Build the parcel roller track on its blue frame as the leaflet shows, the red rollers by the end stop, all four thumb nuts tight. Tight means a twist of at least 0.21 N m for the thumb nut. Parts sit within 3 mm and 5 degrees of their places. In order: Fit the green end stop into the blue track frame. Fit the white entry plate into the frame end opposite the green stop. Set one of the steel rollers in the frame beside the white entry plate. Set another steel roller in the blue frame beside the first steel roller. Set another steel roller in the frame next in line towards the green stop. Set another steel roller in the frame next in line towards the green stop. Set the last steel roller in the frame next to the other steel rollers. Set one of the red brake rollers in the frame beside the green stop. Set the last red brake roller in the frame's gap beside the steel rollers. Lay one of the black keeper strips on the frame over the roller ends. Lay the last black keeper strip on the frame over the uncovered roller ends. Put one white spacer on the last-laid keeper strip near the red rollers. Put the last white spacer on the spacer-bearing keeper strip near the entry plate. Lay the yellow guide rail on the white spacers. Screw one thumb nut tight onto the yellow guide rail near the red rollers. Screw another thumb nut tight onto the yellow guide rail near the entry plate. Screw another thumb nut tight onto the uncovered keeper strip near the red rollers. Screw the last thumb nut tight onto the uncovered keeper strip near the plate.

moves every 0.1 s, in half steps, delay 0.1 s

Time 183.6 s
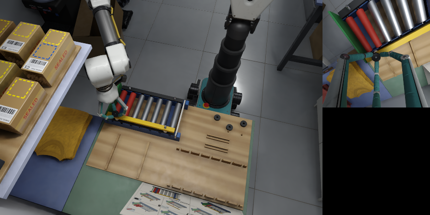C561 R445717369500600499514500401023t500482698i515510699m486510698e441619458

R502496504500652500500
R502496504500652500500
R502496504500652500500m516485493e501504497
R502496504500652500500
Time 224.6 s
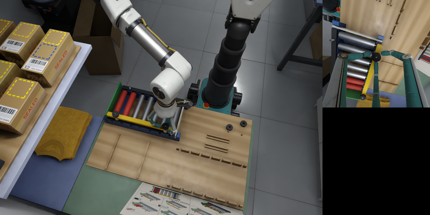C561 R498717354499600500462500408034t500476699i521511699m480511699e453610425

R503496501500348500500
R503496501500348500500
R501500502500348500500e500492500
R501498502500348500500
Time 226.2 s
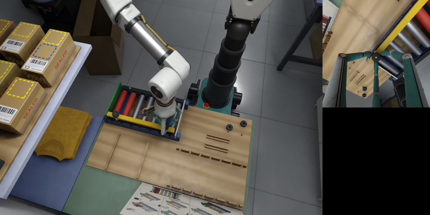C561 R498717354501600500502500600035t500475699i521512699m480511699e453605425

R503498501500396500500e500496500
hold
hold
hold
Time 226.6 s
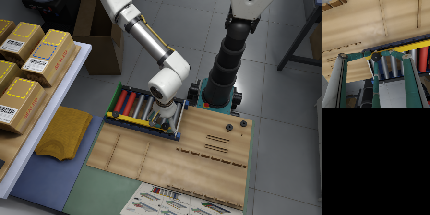C561 R498717354501600500449500586035t500475699i521512699m480511699e454604424

hold
hold
Rt500504500i496498500m503499500
hold
Rt500504500i496498500
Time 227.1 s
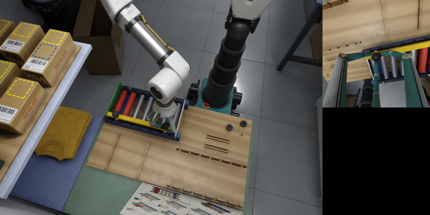C561 R498717354501600500448500585031t500478699i519511699m481511699e454604424

R503498501500510500500t500504500i497499500m503498500
R503498501500550500500t500502500i497499499m502499500
R503498501500596500500t500505498i492495497m507496498
R503498501501630502500t500509497i486492495m512493496e496506506
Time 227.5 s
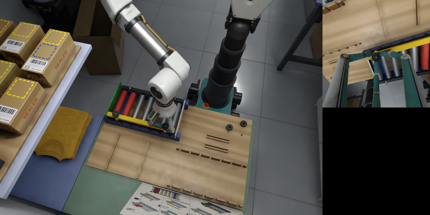C561 R498717354501600500461500592026t500481699i517509699m483511699e454604424

R503496501501646502500t500510497i486493495m512490495
R503496501501650502500e497504503
R503496501500652500500t500511497i485493495m512489495
R503496501498652501500t500512496i483491494m514487494e498504505
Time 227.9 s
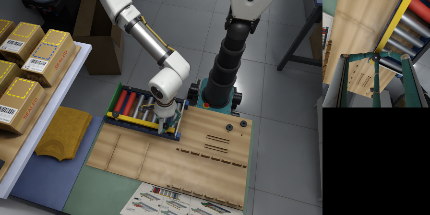C561 R498717354501600500541500591023t500482699i516509699m485511699e453606425

R503496501500652500500t500508498i487493496m510490496
R503496501500652500500t500509497i486492495m511489495e499506503
R502496499500652500500t500511496i484491494m514488494
R502496499500652500500t500513496i482490493m516486493e498504501
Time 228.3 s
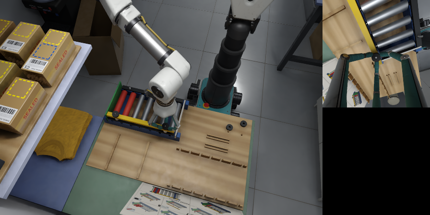C561 R498718354500600499596500527023t500482698i515509699m485511699e453607425

R502496499500652500500i481489493
R502496499500650500500t500513496
R500496500500650500500m516486493e498506501
R500496500501652502500
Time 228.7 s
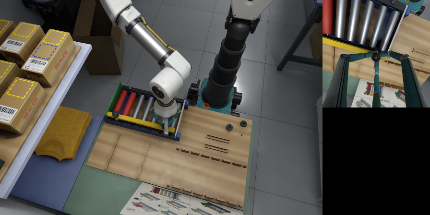C561 R498718354500600500583500444023t500482698i515508699m485510698e453608425

R501496502501652502500
R501496502501652502500m515485493
R501496502500652500500e496512506
R501498502500652500500
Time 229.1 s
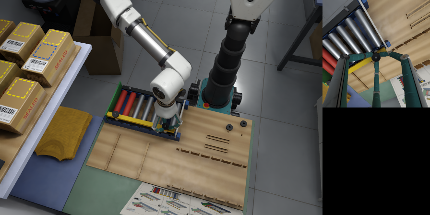C561 R498718354499600500510500400023t500482698i515508699m485510698e453609425

R501496502500652500500e499502503
R501496502500652500500
R502496504500652500500
R502498504500650500500e495510509
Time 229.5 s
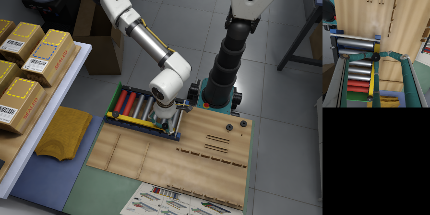C561 R498718353500600501430500429023t500481699i515508699m485509698e453610425

R502496504500650500500
R503496503501652502500e499508503
R503496503501644502500
R503496503500604500500
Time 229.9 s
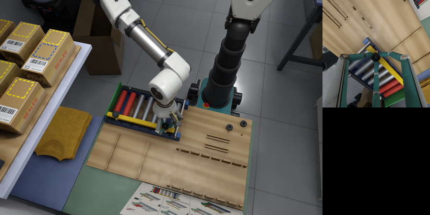C561 R498718354500600501400500508023t500481699i515508699m485509698e452612426

Rt500512496i485493494m512487494
Rt500509498i488494496m509488496
hold
hold
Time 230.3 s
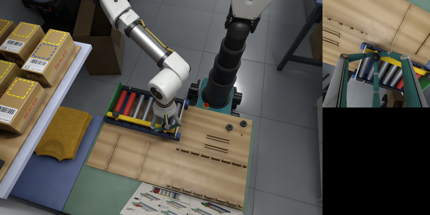C561 R497718354501600501409500541023t500481699i515509699m484509699e452613427

Rt500512496i487492495m512488494
Rt500506498i493496497m506494497
Rt500500499i500500501m500500501
Rt500499500i501500500m499500500
R505498502500498500500t500498500i501501500m498500500
R503498501500472500500t500498500i501501499m498500499e502494495
R503498501500426500500t500497500i502501499m498501499
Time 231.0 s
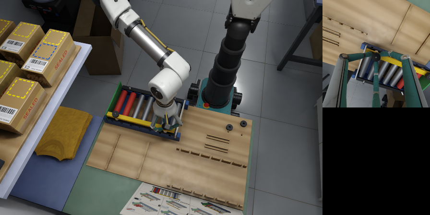C561 R498718354501600501408501540028t500479699i517510699m482510699e452613427

R503496501501384502500t500499500m498501500
R503496501500360500500i501500500e500492500
R503496501500352500500t500499501i502501501m499501501
R503496501500348500500i502501501m499501501e500490500
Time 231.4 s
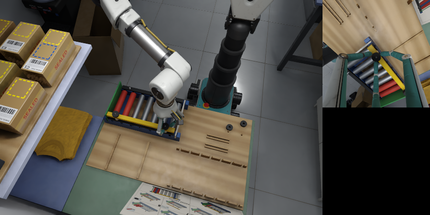C561 R498718354500600501403500478031t500477699i519511699m480510699e452612426

R503498501500348500500
R503498501498348501500m499501500e500490500
R503498501500348500500i501500500
R503496501500348500500
